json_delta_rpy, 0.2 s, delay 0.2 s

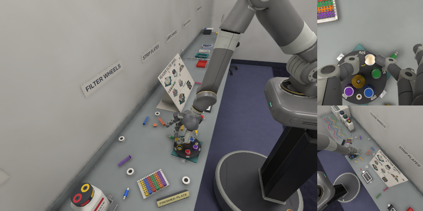R 562 230 80, 42 27 -87, 52 -85 -1, 19, tips 0 -23 176, 30 97 176, 0 20 178, -30 95 177. Camera 431 757 744, 30 -72 -62, -95 -31 -9

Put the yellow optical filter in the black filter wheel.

{"arm": {"position": {"x": -2.6, "y": 2.5, "z": -3.8}, "rotation": {"roll": 0.0, "pitch": 0.0, "yaw": 0.3}, "grip": 0.03, "thumb": {"thumb_x": 0.0, "thumb_y": -2.0, "thumb_z": 0.8}, "middle": {"middle_x": 0.0, "middle_y": 3.3, "middle_z": 1.4}}}
